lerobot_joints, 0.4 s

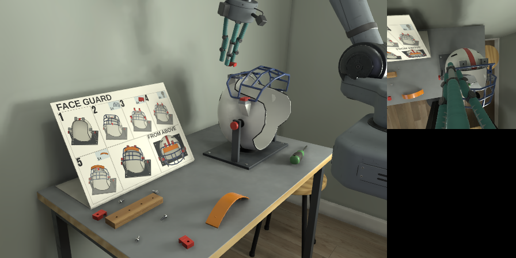R joints 41 -33 20 78 -22 76 -67, 630 -168 351, 29 -6 -95, 58 -78 23, 24. Torso joints 718. Camera -15 760 472, 62 -72 -31, -76 -65 0
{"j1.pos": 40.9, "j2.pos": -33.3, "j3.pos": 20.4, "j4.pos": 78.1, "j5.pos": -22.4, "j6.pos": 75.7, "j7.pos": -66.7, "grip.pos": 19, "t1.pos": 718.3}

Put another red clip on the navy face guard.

{"j1.pos": 39.3, "j2.pos": -25.1, "j3.pos": 30.0, "j4.pos": 65.7, "j5.pos": -26.0, "j6.pos": 82.8, "j7.pos": -68.5, "grip.pos": 15, "t1.pos": 718.3}
